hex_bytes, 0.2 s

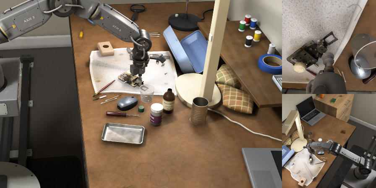R 47 1120 1602, 0 100 0, 47 0 -88, 40. Camera 1155, 3 59 81, 100 -5 0

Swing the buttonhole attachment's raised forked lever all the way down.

808826836800800800000
